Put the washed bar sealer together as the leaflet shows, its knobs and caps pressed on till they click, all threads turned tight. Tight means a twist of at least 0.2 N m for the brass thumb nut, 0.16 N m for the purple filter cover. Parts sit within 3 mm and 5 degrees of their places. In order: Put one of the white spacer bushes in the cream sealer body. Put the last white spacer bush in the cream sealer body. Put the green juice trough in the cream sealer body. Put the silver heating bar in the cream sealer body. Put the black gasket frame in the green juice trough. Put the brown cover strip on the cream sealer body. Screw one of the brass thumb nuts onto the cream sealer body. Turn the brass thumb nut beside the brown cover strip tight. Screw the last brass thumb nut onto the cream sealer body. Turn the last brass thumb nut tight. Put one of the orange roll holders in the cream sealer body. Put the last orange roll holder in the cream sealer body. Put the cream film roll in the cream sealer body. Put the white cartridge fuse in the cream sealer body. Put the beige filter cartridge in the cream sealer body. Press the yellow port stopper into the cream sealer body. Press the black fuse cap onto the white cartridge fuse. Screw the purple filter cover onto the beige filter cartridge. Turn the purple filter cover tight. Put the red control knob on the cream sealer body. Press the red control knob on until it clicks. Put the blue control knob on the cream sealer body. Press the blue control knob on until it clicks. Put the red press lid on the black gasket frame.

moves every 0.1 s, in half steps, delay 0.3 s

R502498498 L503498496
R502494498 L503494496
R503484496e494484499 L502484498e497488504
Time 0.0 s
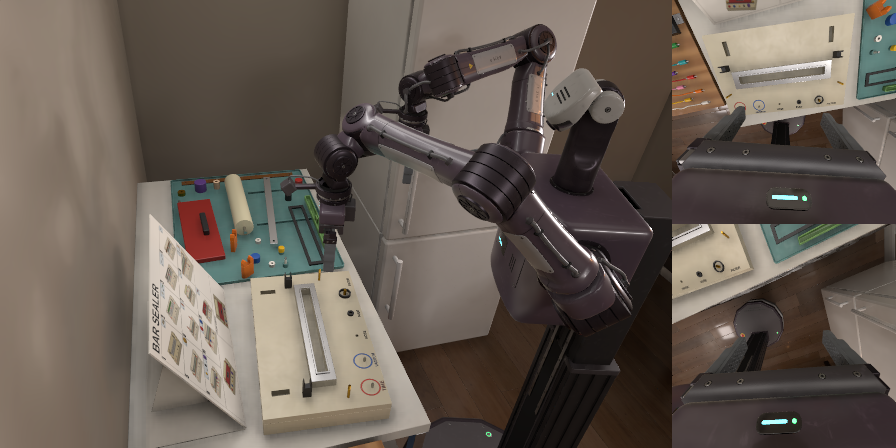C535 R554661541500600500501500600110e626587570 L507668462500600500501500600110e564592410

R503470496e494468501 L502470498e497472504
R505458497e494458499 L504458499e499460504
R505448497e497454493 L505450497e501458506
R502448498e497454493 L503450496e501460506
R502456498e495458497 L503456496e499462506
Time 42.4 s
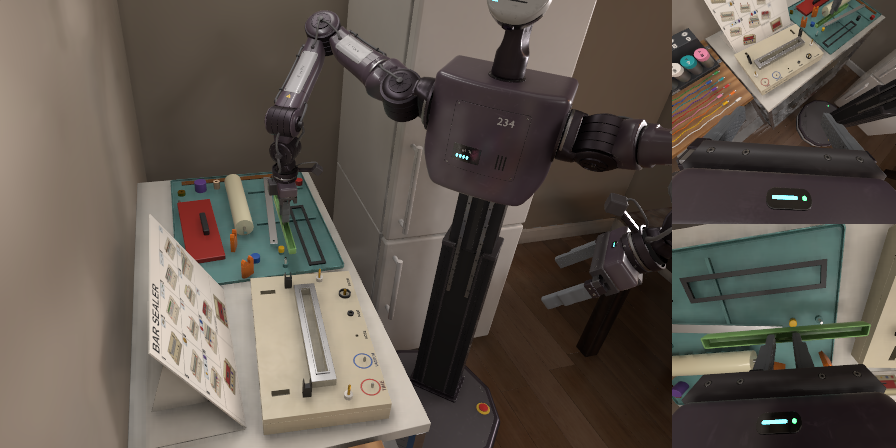C535 R476709550499600504526504403024e497598604 L599640413441574532548500588110e696592447

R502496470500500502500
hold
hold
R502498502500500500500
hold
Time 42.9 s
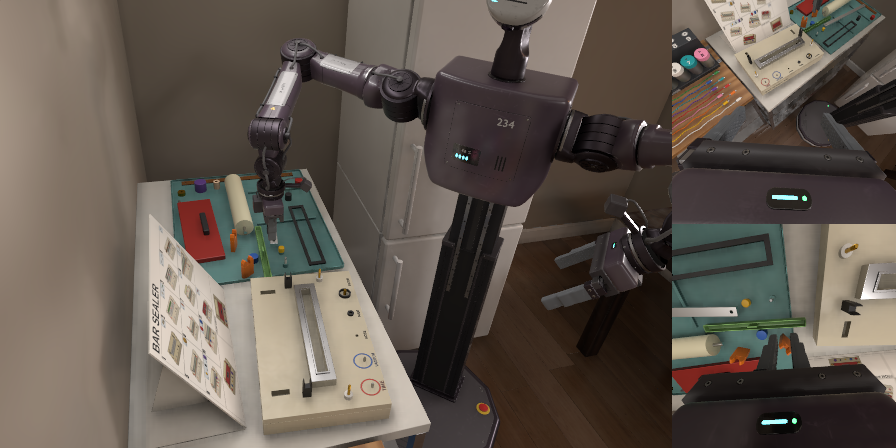C535 R471706525499600503524503403018e484610591 L599640413441574533548500588110e696592447

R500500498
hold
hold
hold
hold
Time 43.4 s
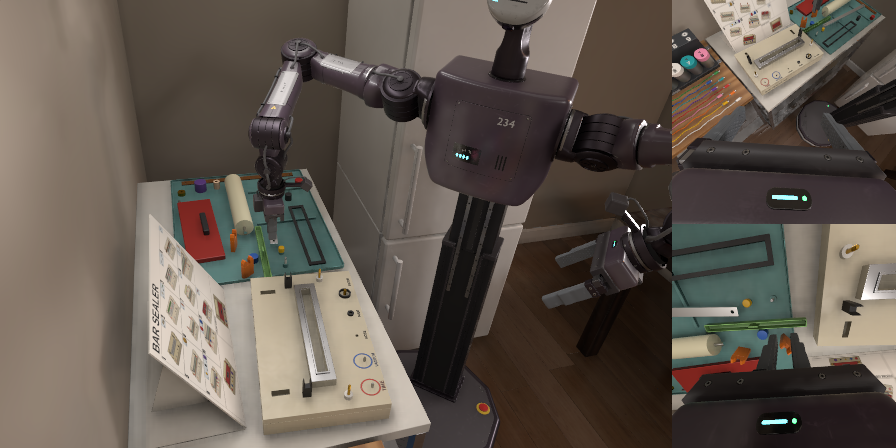C535 R471706526499600503524503403018e484610591 L599639414441574532548500588110e696592447

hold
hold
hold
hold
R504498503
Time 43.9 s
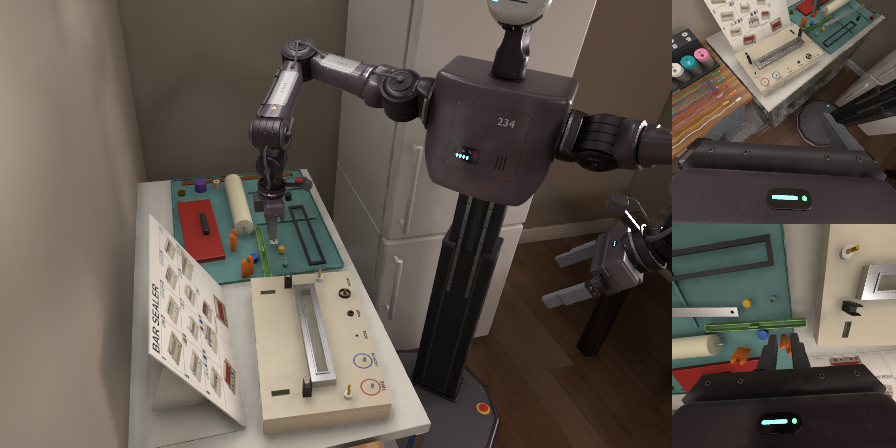C535 R471706526499600503524503403018e484610591 L599639414441574532548500588110e696592447

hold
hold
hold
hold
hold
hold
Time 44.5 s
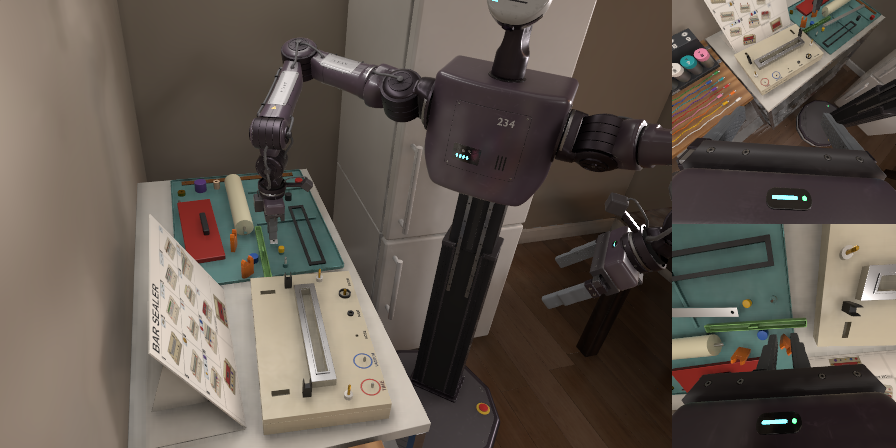C535 R471706526499600503524503403018e484610591 L599640413441574532548500588110e696592447

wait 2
R491512523498500500522
R481528545494500499500
R472540566493500496500
R469548573491500496500
R473550562492500498500
R481548543494500499500
R491540523
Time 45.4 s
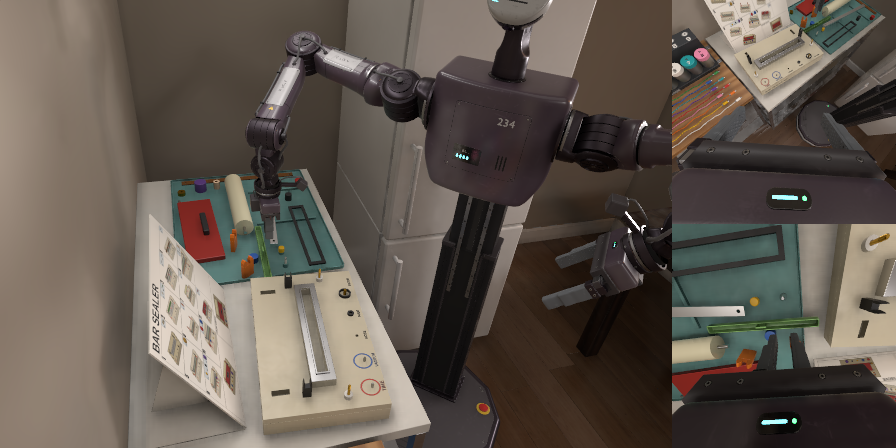C535 R467711534501600500524500403022e488606595 L599640413441574533548500588110e696592447

R498530508
R502520500
R504512501
hold
R502498502
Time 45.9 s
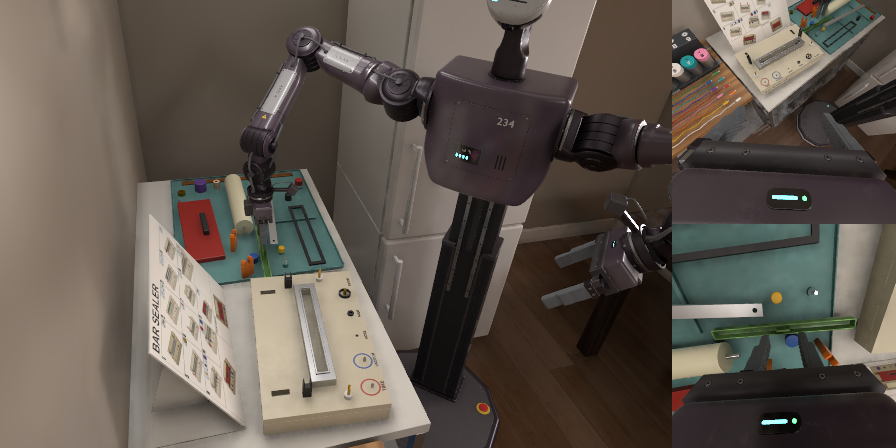C535 R462724544502600496524495403040e488604596 L599640413441574532548500588110e696592447

hold
hold
hold
hold
hold
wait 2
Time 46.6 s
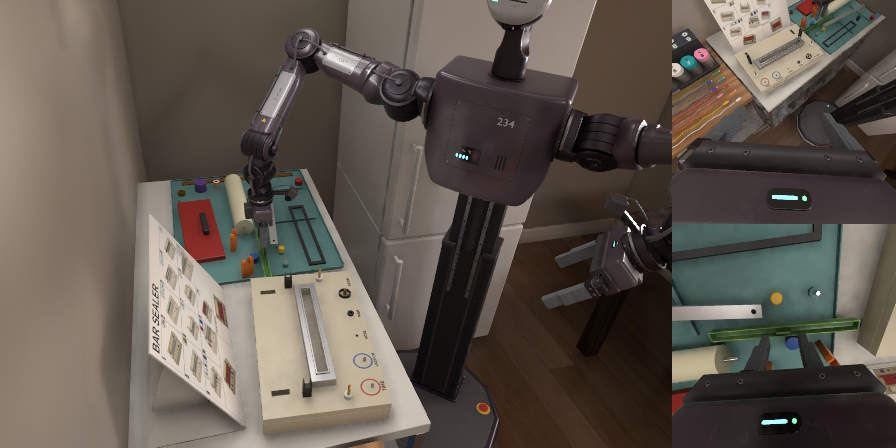C535 R462725544502600496524495403040e488605595 L599640413441574532548500588110e696592447

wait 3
R502514502500502502500
R504530503
R504534501
R502528500
R502514502
R502504502
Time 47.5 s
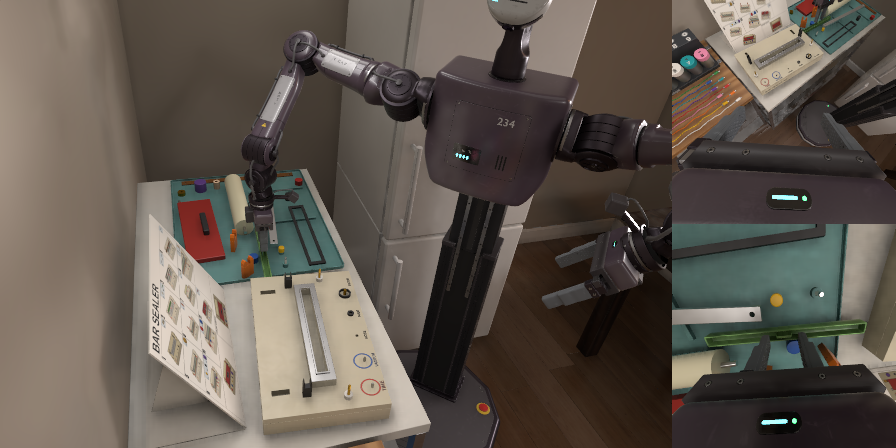C535 R463730544502600496523496403040e487606594 L599640414441574532548500588110e696592447

hold
hold
R502500502500500500478
hold
hold
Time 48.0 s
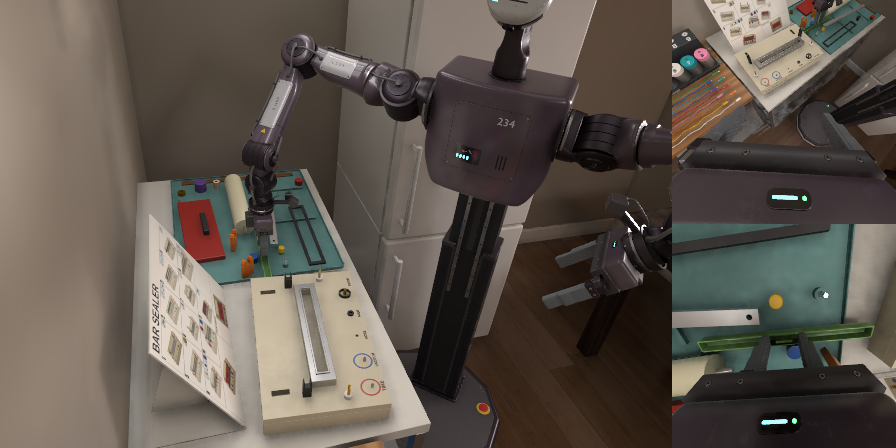C535 R462733544501600496523496403040e485608592 L599640413441574532548500588110e696592447

hold
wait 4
R502494500500500500494
R502472500
R502446500
R504432501e522478525
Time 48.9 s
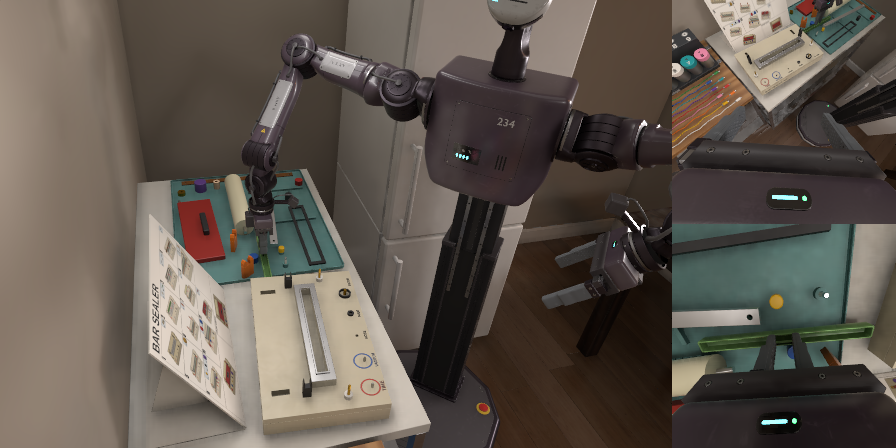C535 R462733544501600496523496403023e485608592 L599640414441574532548500588110e696592447

R504430501e525482529
R503442495
R504456482
R505466464
R507474444
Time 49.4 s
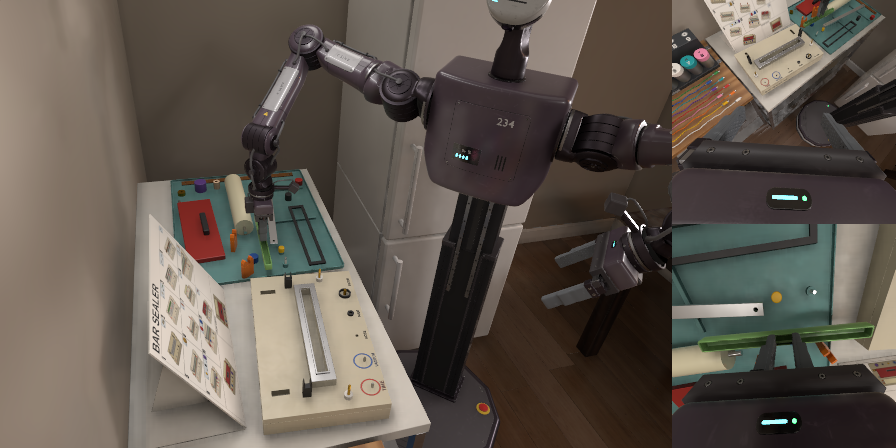C535 R463719544501600496523496403023e490603598 L599639414441574532548500588110e696592447

R513480425
R518484410502502500500
R523486396
R528488389
R537490387502502502500
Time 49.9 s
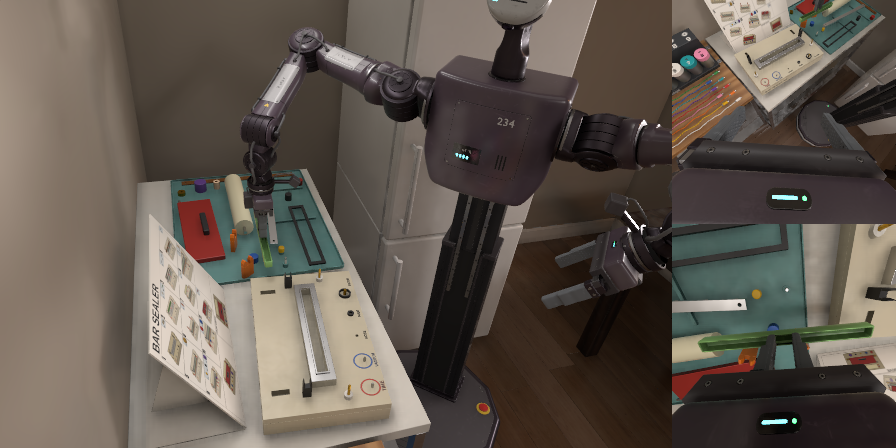C535 R464710532501600496523496403023e488606595 L599640413441574532548500588110e696591447

R545490389
R551490390
R558492393502502500500e480536388
R564494397e487514383
R567492401e495498383
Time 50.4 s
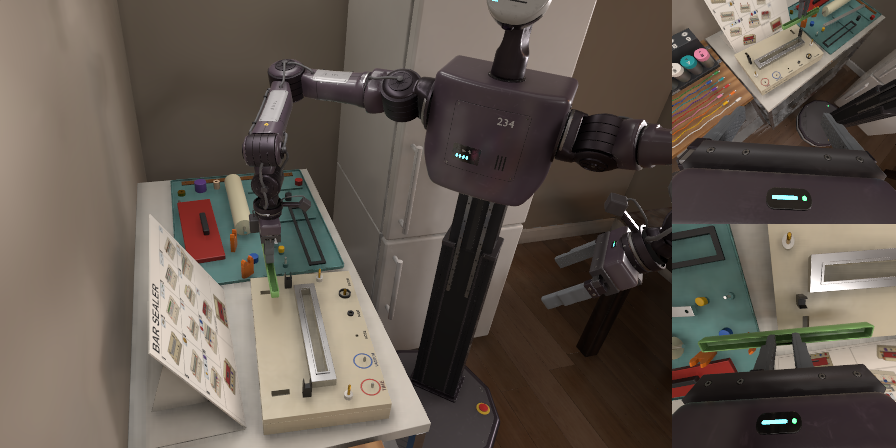C535 R473707501500600498521498402023e477621574 L599640413441574532548500588110e696592447

R569496412e504492389
R567498422500502500500e511484394
R557502438500502500500e515478407
R544504452e515474427
R531510469500500500500e515482446
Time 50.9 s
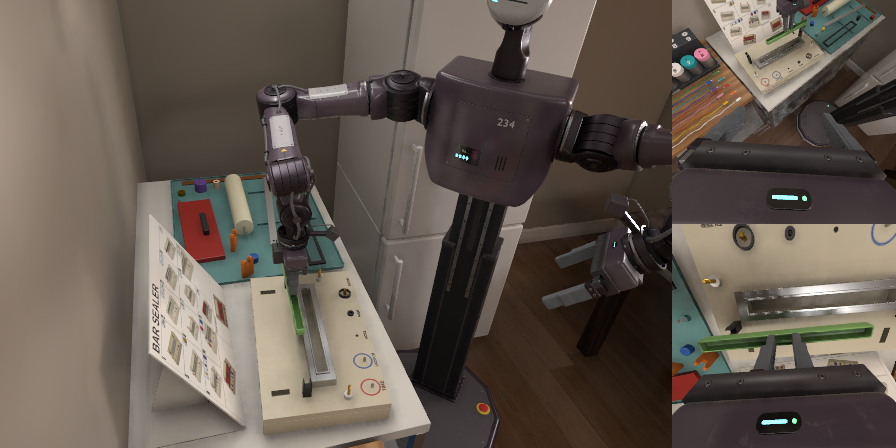C535 R490706473500600499520499402023e474624544 L599640413441574533548500588110e696592447

R518518483e512488462
R509526494e507492473
R502524498e506500483
R502516500
R499512504
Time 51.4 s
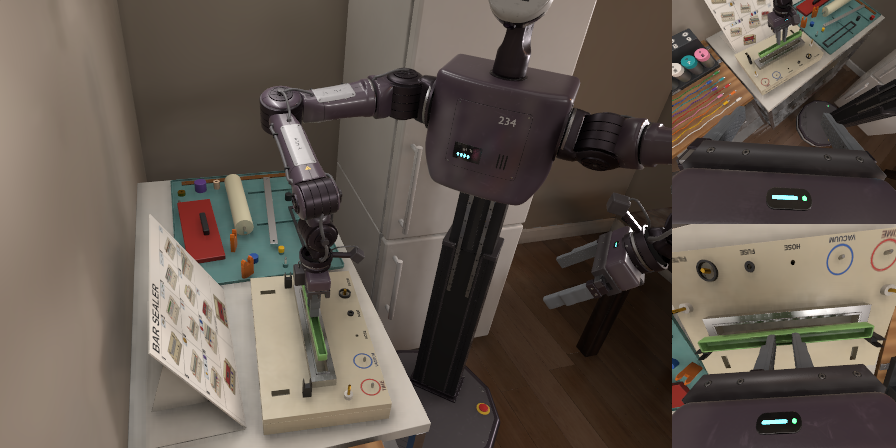C535 R501709460500600500519500402023e477618527 L600640413441574532548500588110e696591447

hold
hold
R502498502
hold
hold
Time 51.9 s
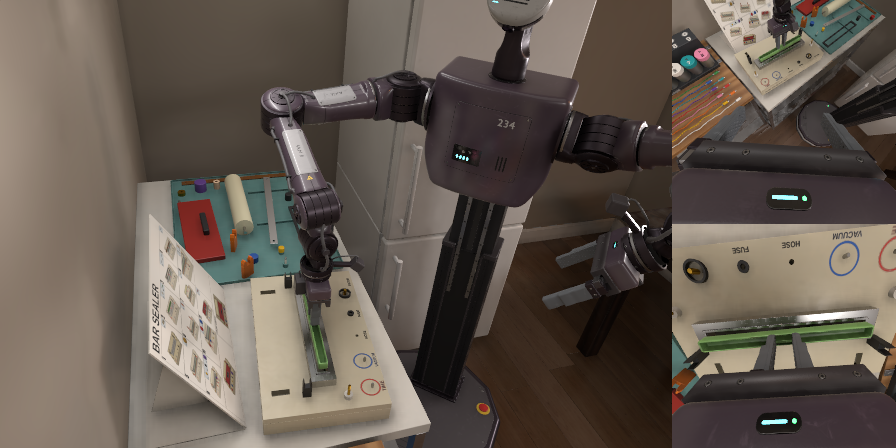C535 R501714460500600500519500402023e478619525 L599640413441574533548500588110e696592447

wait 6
R500506502500502500500
R499514504
R499522504
R500528502
R500526502
R500520502
R502510502
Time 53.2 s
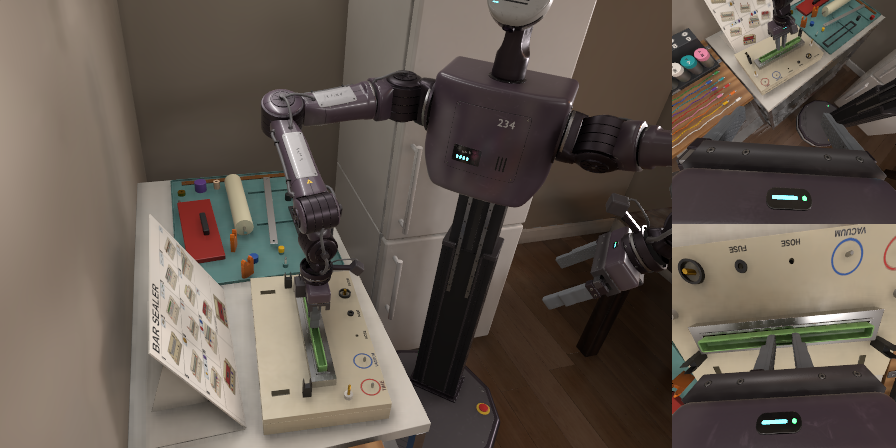C535 R501717460500600500519500402023e478620525 L600640413441574533548500588110e696592447

hold
hold
hold
R500500502500500500510
R500500502500500500509
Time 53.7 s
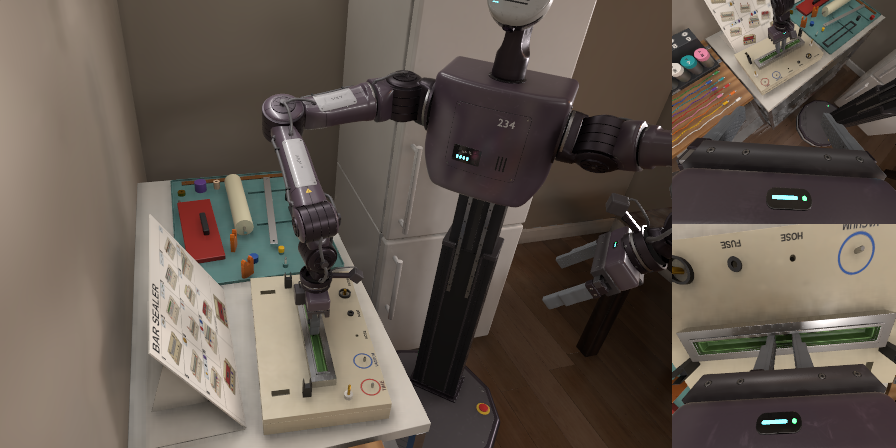C535 R501721460500600500519500402023e479622524 L600640413441574533548500588110e696592447

hold
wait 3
R499494504
R499482504
R502478502
R502486502
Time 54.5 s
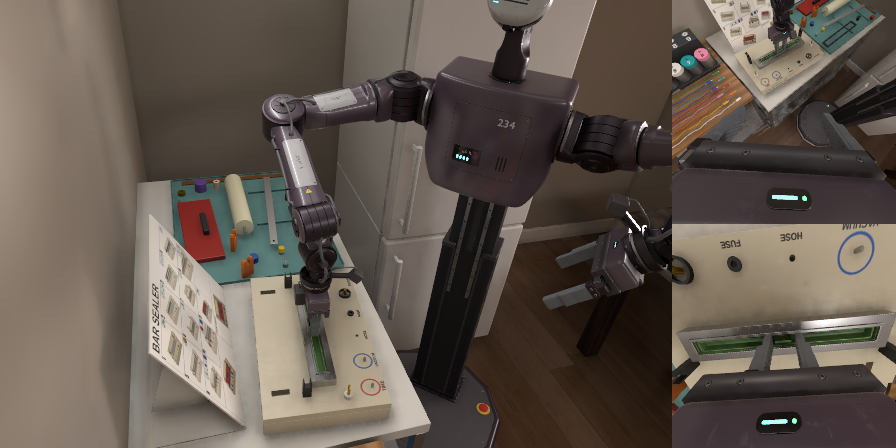C535 R501721460500600500519500402032e479622524 L600640413441574533548500588110e696592447

hold
hold
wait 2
R500484510500504500506
R500470522500508500500
R498470549500518500500
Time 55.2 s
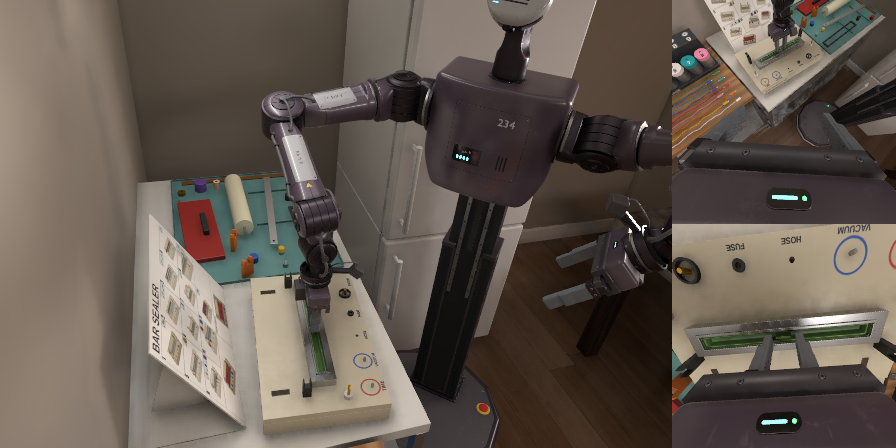C535 R501718460500600500519500402032e478621524 L600640413441574533548500588110e696592447

R497480577500528500500
R494490603500538500500
R492498621500544500500e485496603
R487502626500546500500e493494615
R483504625500548500500
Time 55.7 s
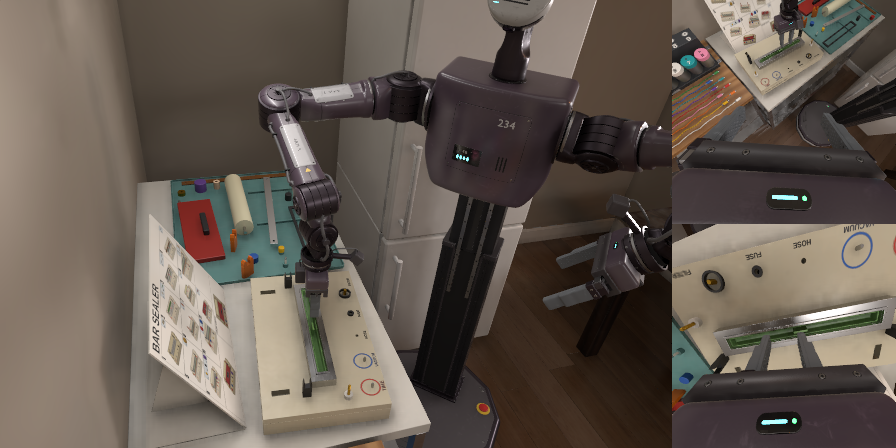C535 R501712469500600500505500400038e475619534 L600640413441574533548500588110e696592447

R479506624500548498500
R475508624500548498500
R469512622500548500500
R463512621500550500500e559486622
R460514618500550500500e567486613
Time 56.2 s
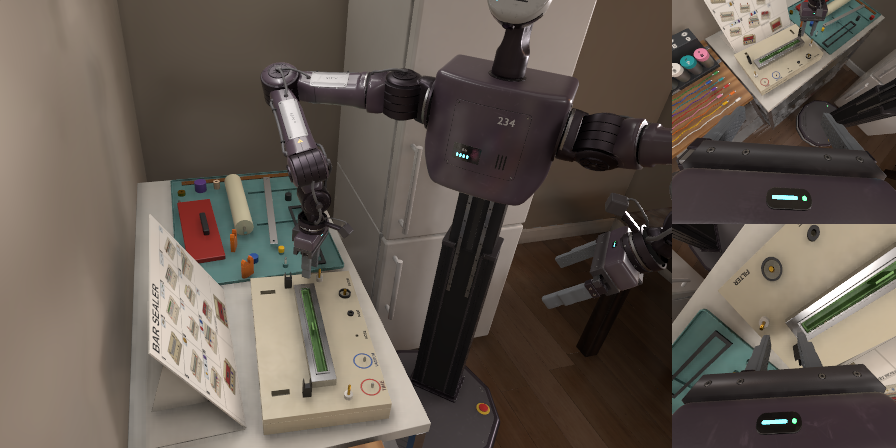C535 R497713503500600500461500408038e475618569 L599640414441574533548500588110e696591447

R456518616500548500500e570486596
R450518614500548500500e570480577
R448520614502548500500e565484562
R443522609502546500500e551488543
R443524601500544500500e537492528
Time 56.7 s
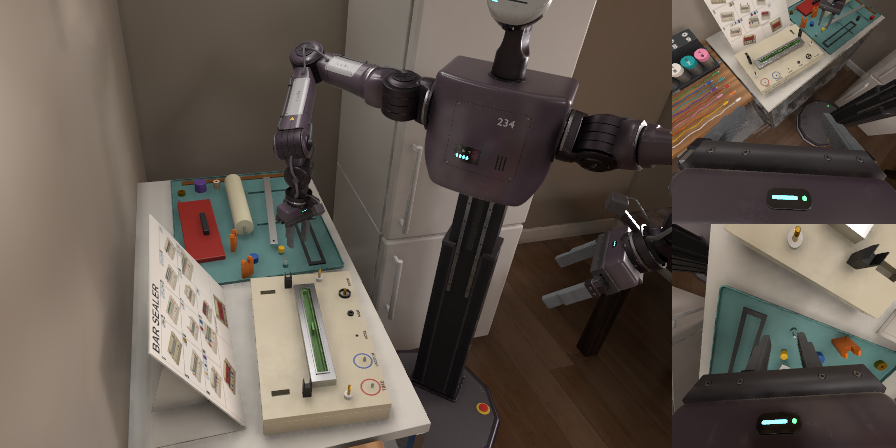C535 R486717536500600499423499436038e492613602 L599639414441574532548500588110e696592447

R450524586500536500500e527498520
R462524568500528500500
R474522546500520502500
R485520525500512502500
R494514511
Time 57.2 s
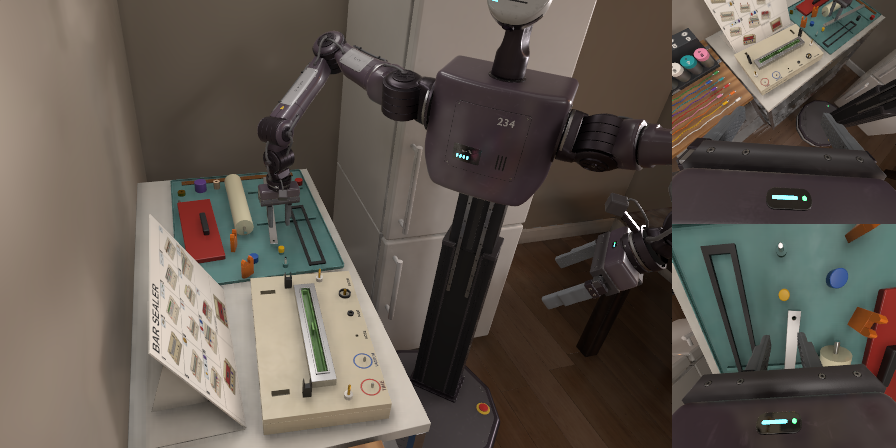C535 R471724564500600500404500473038e506611614 L599640414441574533548500588110e696592447

R499508504500502500500
hold
R502500500
hold
hold
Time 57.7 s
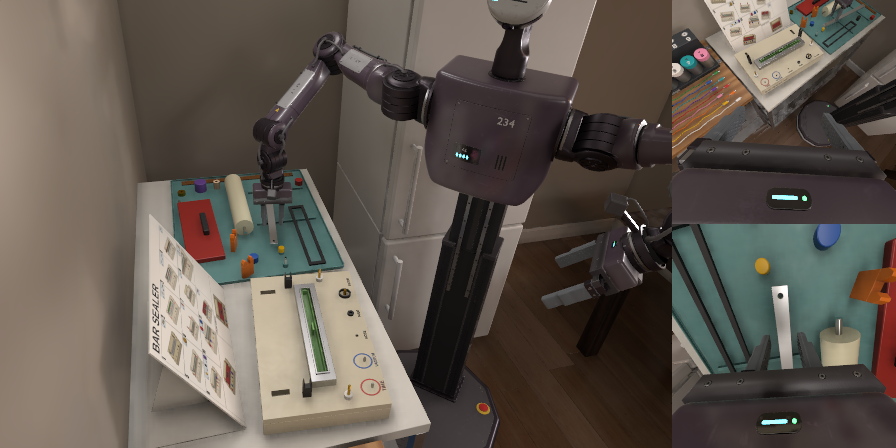C535 R467729571500600500401500483038e505611613 L599640413441574533548500588110e696591447

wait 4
R498500528
R492502560
R489504584502500500500
R487506595e522490513
R485508593e520500512
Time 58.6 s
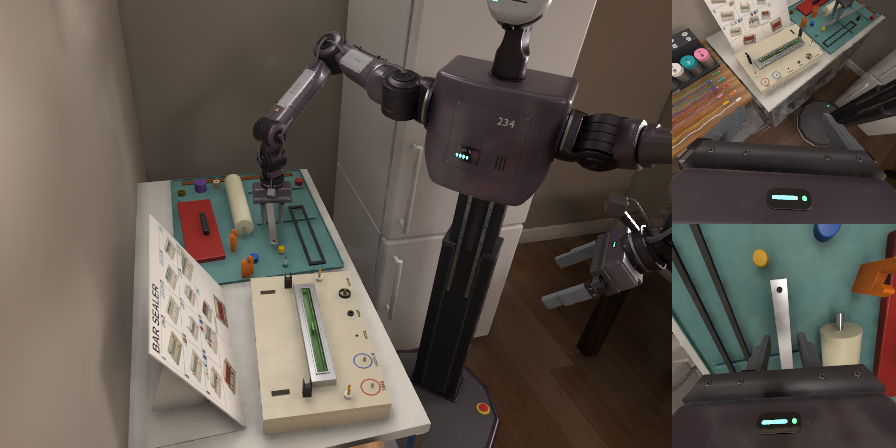C535 R466729573500600500401500483038e506611614 L599640413441574533548500588110e696591447

R487512583
R492516560
R495520536
R499512514
hold
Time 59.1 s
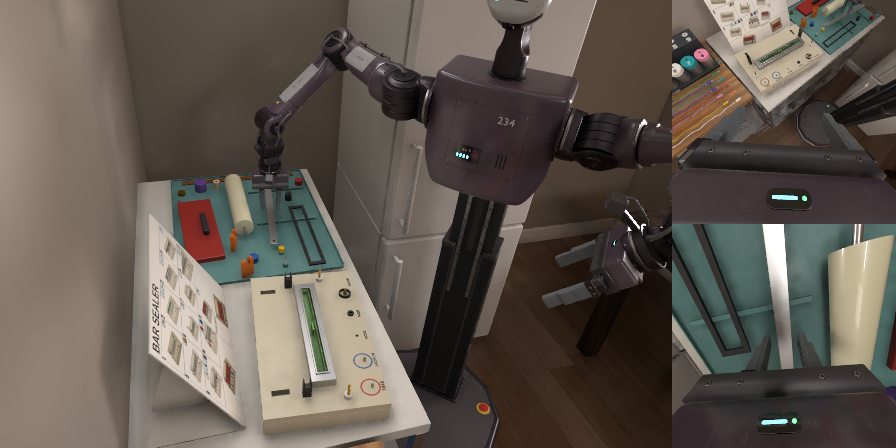C535 R462731597500600500401500483038e511609617 L599639414441574532548500588110e696591447

hold
hold
R502500502
hold
R502498500500500500474
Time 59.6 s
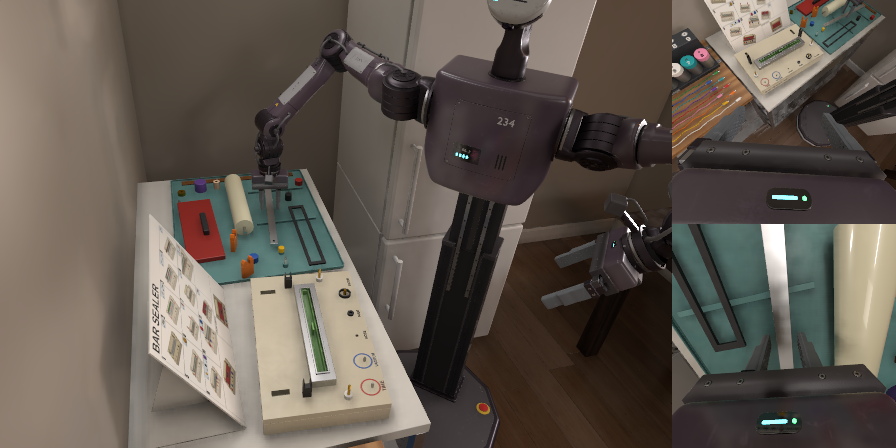C535 R461734601500600500401500483038e510610617 L599640414441574533548500588110e696591447

hold
hold
hold
hold
hold
R502486500
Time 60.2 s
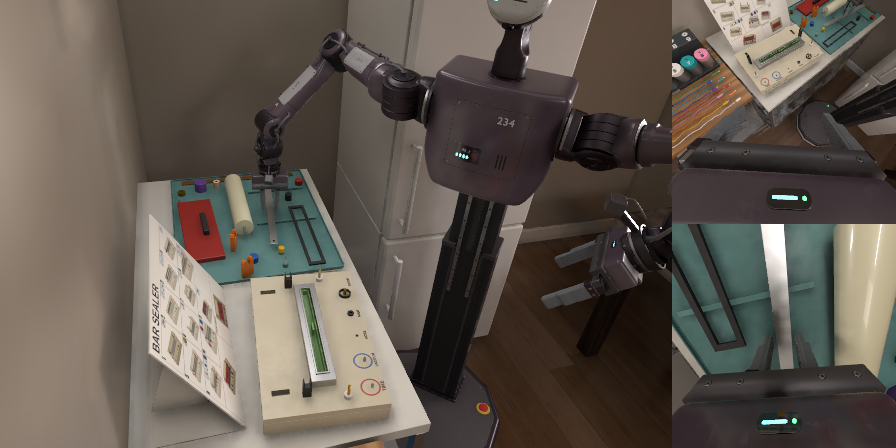C535 R461734602500600501401500483024e510610616 L599640414441574532548500588110e696591447

R502464500
R503450496
R504450491
R501456474
R499464455
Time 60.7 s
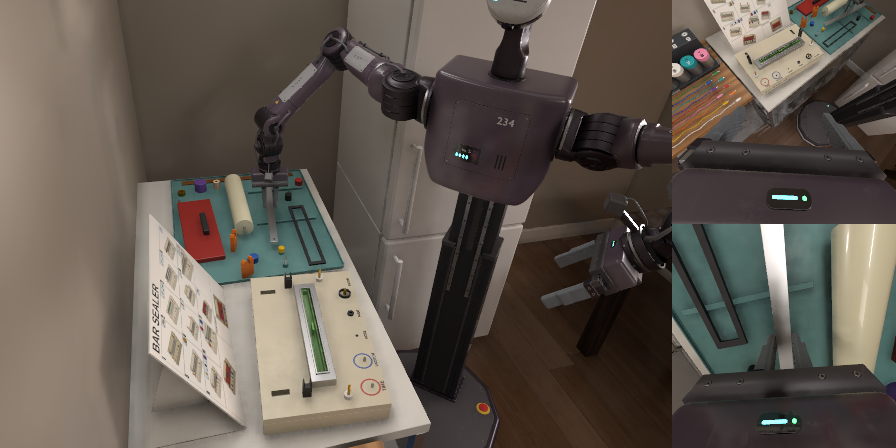C535 R461731601500600501401500483021e512608617 L599640414441574532548500588110e696591447

R499470433e493504496
R499474412500498500500
R500476398
R502476386
R506478381e451520470
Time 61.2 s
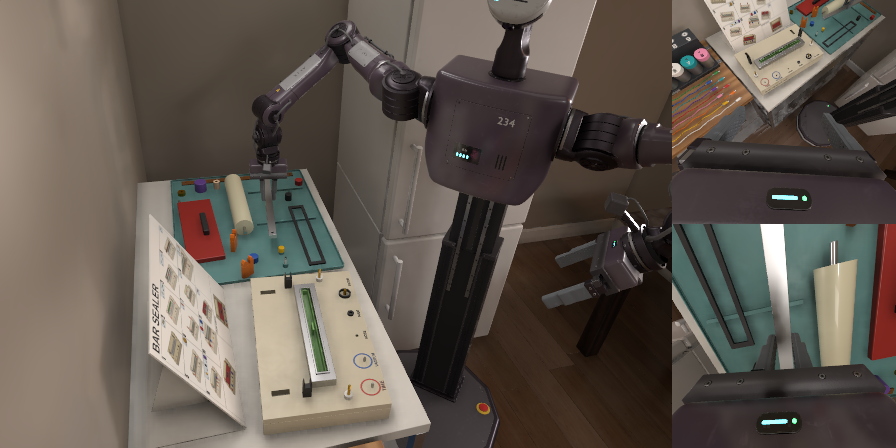C535 R461720591500600501401500483021e513604617 L599640414441574532548500588110e696591447

R510480378e448528465
R514482378
R520482380
R528484379
R534484380498498500500
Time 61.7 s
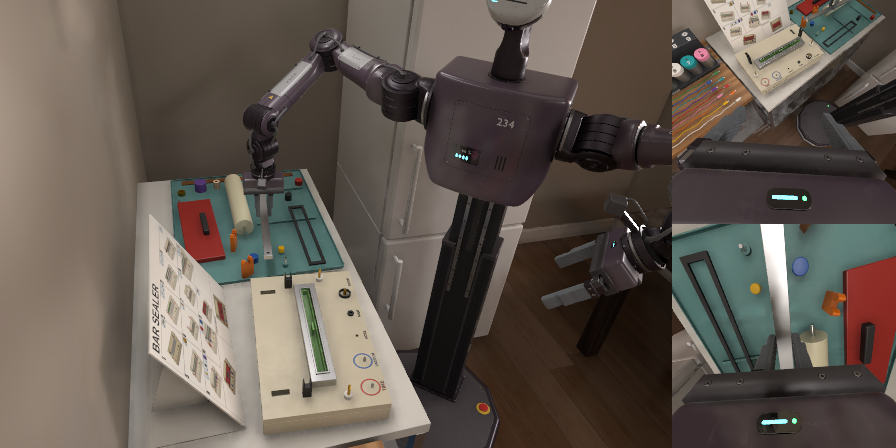C535 R461715563500600501401500483021e501609610 L599640413441574532548500588110e696592447

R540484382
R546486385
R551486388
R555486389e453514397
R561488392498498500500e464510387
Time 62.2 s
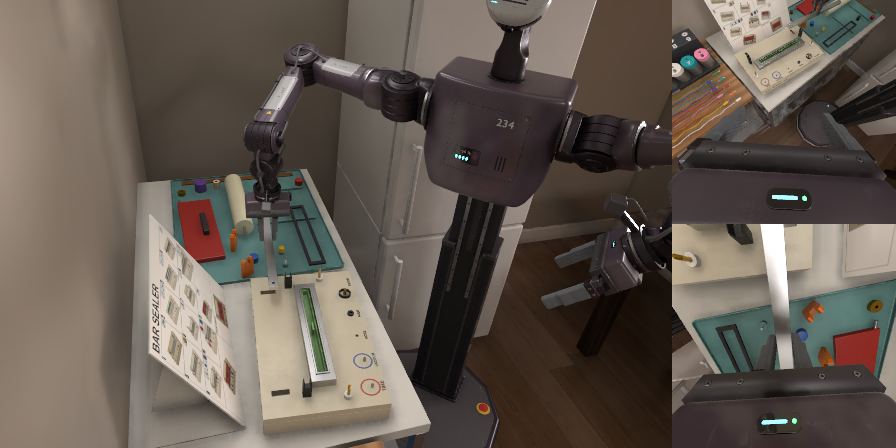C535 R469711526500600501402500482021e485614592 L599640413441574532548500588110e696592447

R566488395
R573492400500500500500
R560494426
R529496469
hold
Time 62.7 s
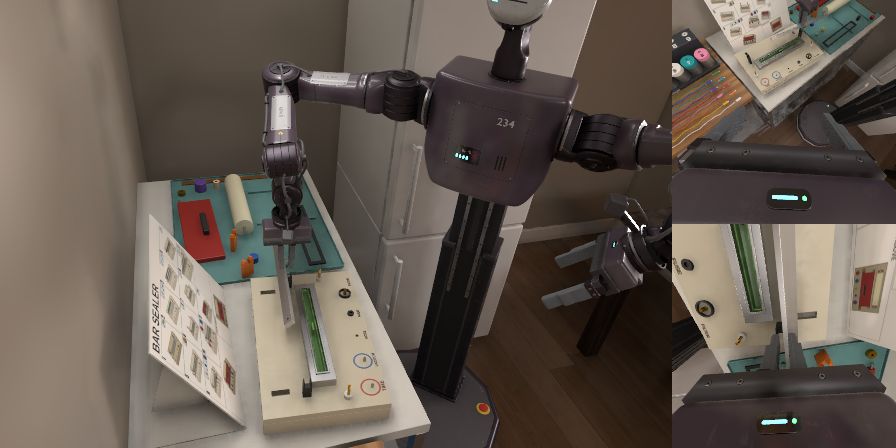C535 R483708498500600500402500481012e474618564 L599640413441574533548500588110e696592447

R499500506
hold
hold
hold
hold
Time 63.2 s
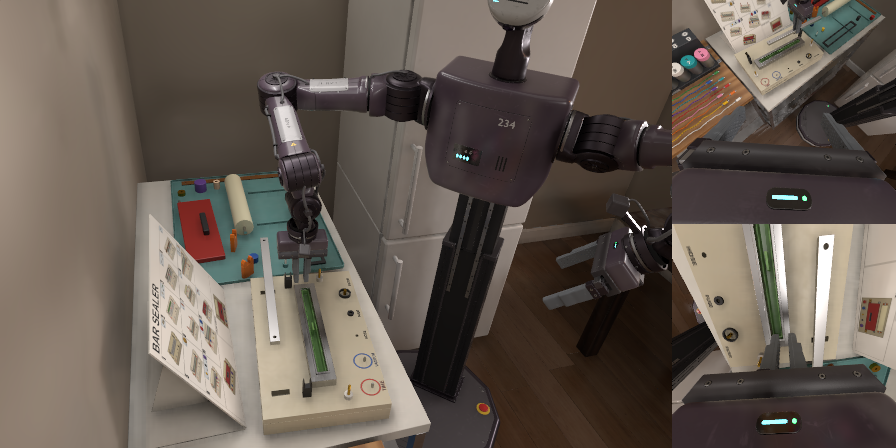C535 R492707485500600500402500482012e473620553 L600640413441574532548500588110e696592447

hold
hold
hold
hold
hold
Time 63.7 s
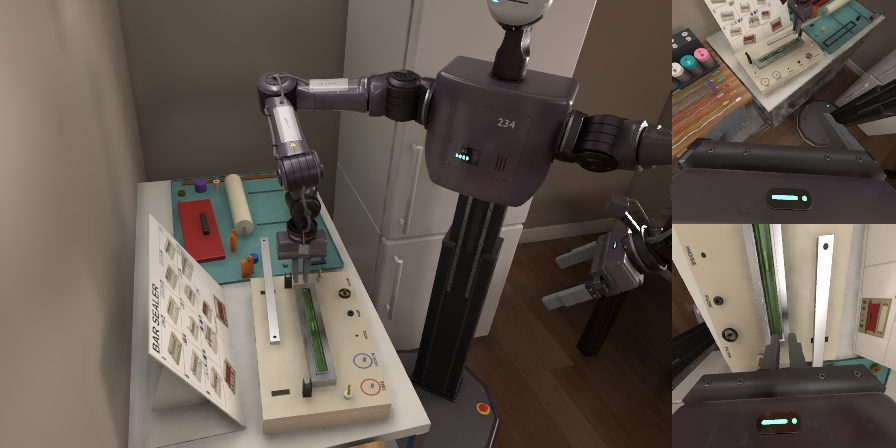C535 R492708485500600500402500482012e473620553 L599640413441574533548500588110e696592447

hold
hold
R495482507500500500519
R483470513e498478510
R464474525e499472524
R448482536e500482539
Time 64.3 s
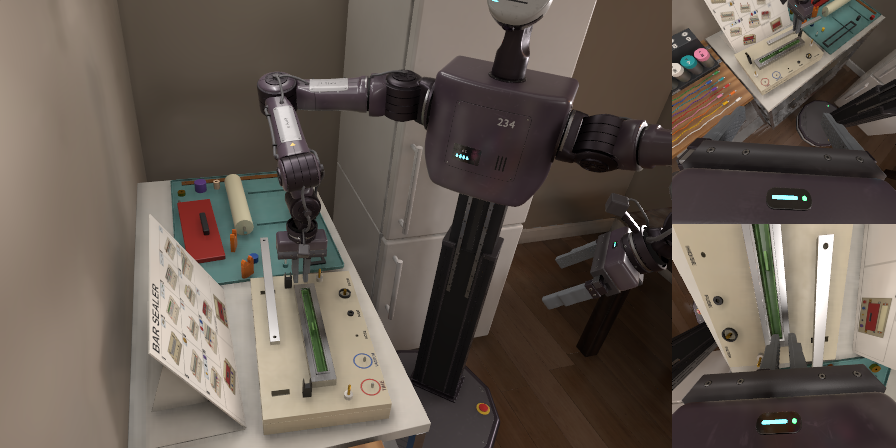C535 R492707485500600500402500482012e473620553 L599640413441574533548500588110e696592447

R436492544e505492546
R432500545
R445512538
R464520525500502502500
R483524513
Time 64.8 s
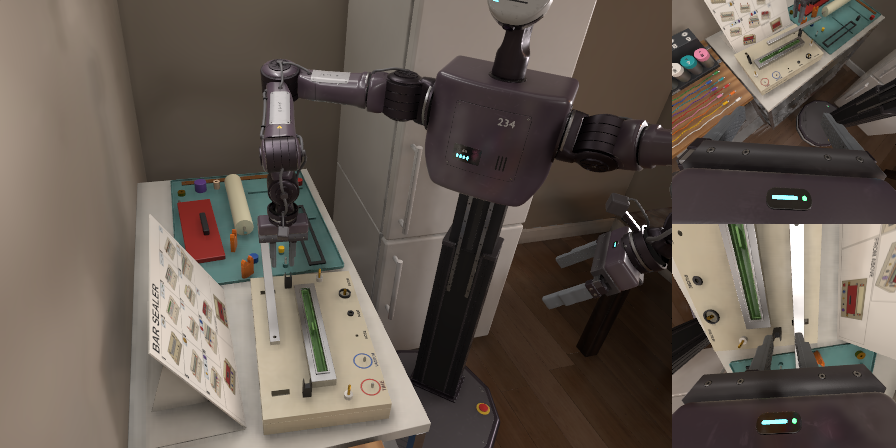C535 R479702493500600500402500482031e474615563 L599640414441574533548500588110e696592447

R495524503
R502518500500500500500
R504512503
R502504502
hold
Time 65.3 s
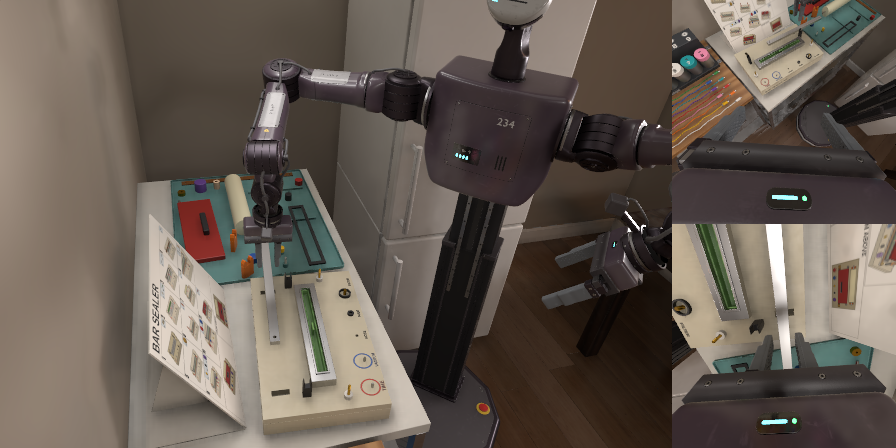C535 R472708498500600500402500483031e475616568 L599640413441574533548500588110e696592447

hold
hold
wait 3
R502518502
R502538502
R502546502
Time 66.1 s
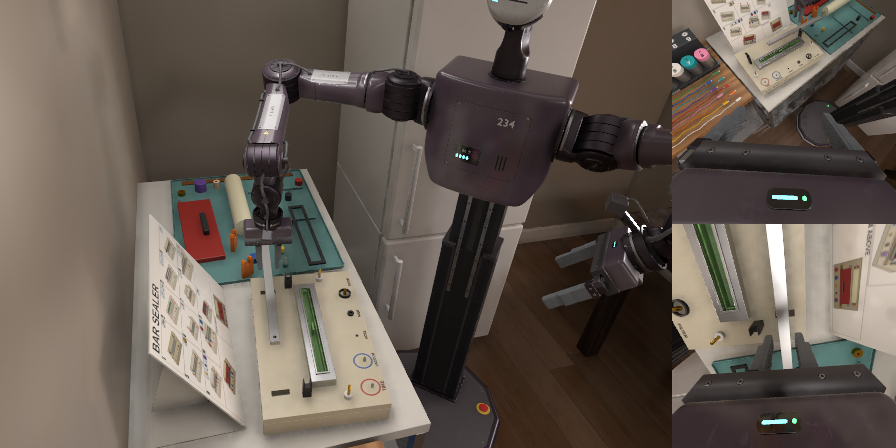C535 R472709498500600500402500482031e475616567 L599640413441574532548500588110e696592447

R502542500
R502540500
R502534502
R502520502
hold
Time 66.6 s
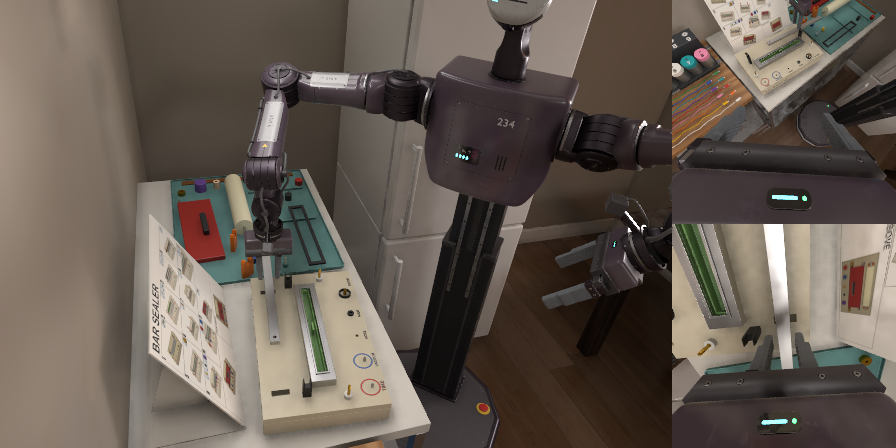C535 R472718498500600500402500482031e474618565 L599640413441574532548500588110e696592447

hold
hold
R502498502500500500481
hold
hold
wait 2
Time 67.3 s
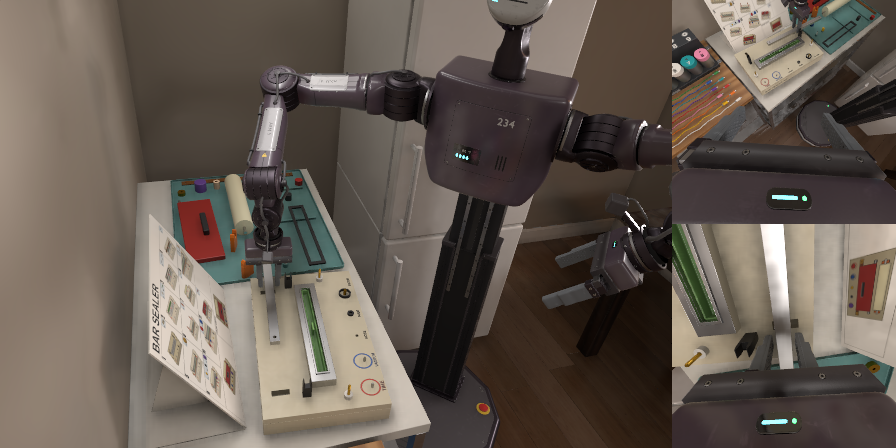C535 R472724498500600500402500482031e474620563 L599640413441574532548500588110e696592447

hold
R502482502
R502454502
R502436498
R504436499
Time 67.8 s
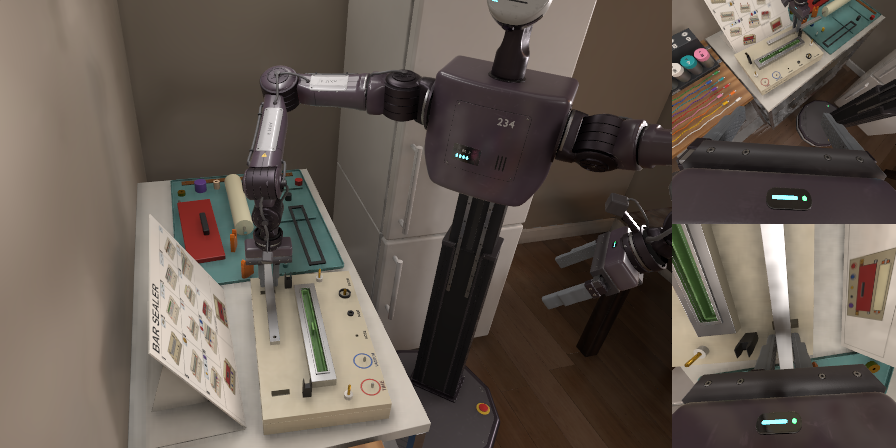C535 R472724498500600501402500482021e474620563 L599640413441574533548500588110e696592447

R511446494
R522458484e495488485
R537474469500498500500e493490464
R555486452e491496443
R571494439e493500425
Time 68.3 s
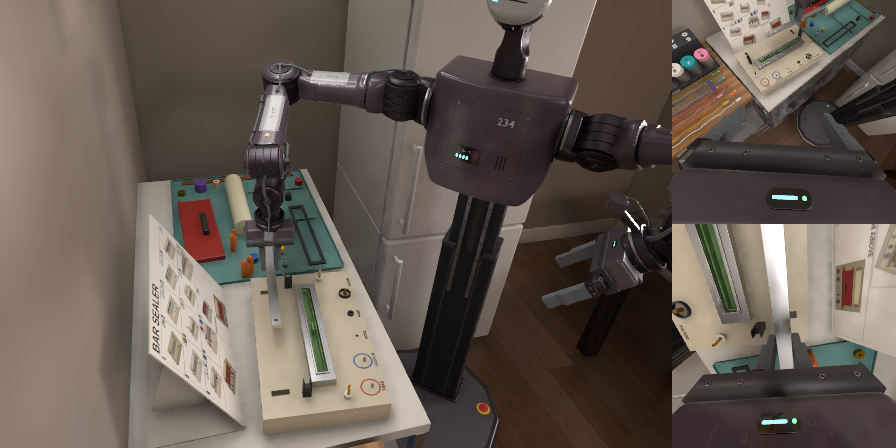C535 R473709497500600500402500483021e474617567 L599639414441574532548500588110e696592447

R584494429e496500409
R591494422498498500500e502492398 L504498503
R593492421e512478388 Le496494499
R584494429e522474390
R569498442e524490411
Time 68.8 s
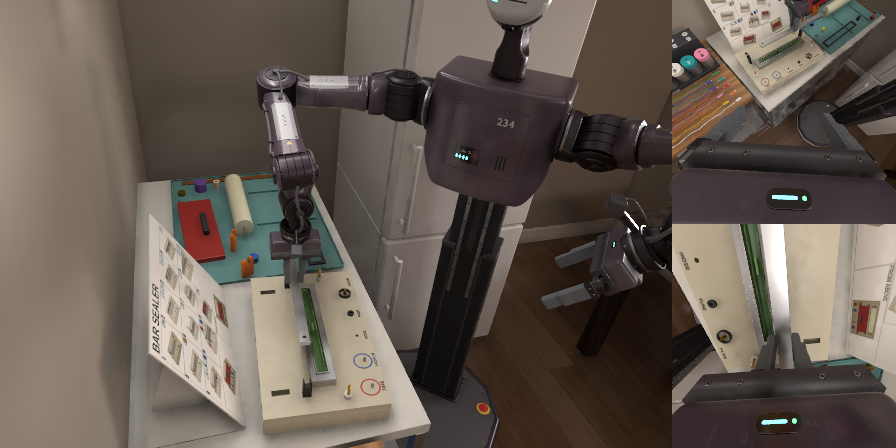C535 R488707483500600501402500482021e473616551 L599640413441574533548500588110e696592447

R553504458e521504435
R536512473e518510453
R520518484e513508468
R507522493
R504522501500498500500
